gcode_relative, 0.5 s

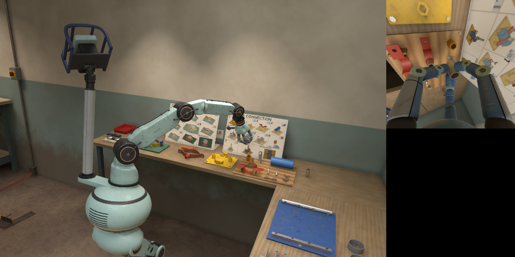R 580 -485 1018, 38 -21 -90, 78 -45 43, 15, tips 0 -12 143, 16 8 145, -16 7 145. Base. Camera -1139 -884 1685, 86 39 -32, 42 -91 3

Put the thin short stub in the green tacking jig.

G91 G1 X0.0 Y0.0 Z0.0 A0.0 B0.0 C0.0 S0.8
M100 (thumb) 0.0 -1.0 0.9
M100 (base) -10.2 43.1 0.0
